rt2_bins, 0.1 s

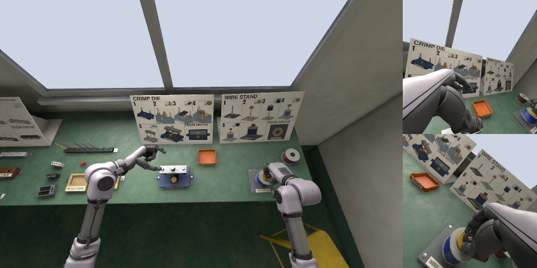R 400 -314 116, 0 1 -100, 99 15 0, 20, tips 15 29 124, 22 62 125, 5 65 125, -12 43 56, -28 39 51. L 440 173 232, -7 -82 -57, -100 9 0, 37, tips 15 -11 125, 24 -81 126, 5 -44 74, -11 -40 66, -27 -38 59. Base. Head 0 62. Camera 224 0 872, 47 0 -88, 0 -100 0

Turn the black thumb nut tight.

0 128 128 128 128 128 106 242 128 128 128 128 128 128 128 128 128 128 128 128 128 128 128 128 128 128 128 128 128 158 128 128 128 128 128 128 128 128 128 128 128 128 128 128 128 128 128 128 128 128
